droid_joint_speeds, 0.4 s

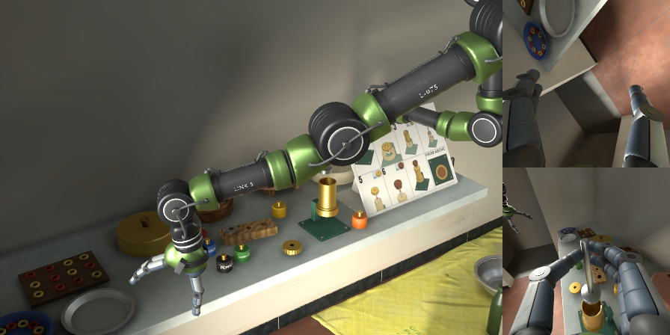R joints 33 -15 106 84 -102 5, 484 -201 337, 87 48 -14, 49 -87 0, 6, tips 0 -12 145, 12 11 146, -12 11 146. L joints 23 55 23 -4 -88 -23, 732 484 239, 48 0 -88, -88 0 -48, 126, tips 0 75 145, 12 -74 147, -12 -74 147. Torso joints 826. Base. Camera 261 1439 1061, 24 -86 -45, -97 -25 -4

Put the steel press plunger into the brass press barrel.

[0.00, 0.00, -0.02, 0.00, -0.01, -0.02, 1.00, 0.000, 0.000, 0.000, 0.000, 0.000, 0.000, 0.000, 0.000, 0.000, 0.00, -0.01, 0.01, 0.00, -0.01, 0.00, 0.00, 0.000, 0.000, 0.000, 0.000, 0.000, 0.000, 0.000, 0.000, 0.000, 0.000, 0.000, 0.000, 0.000]
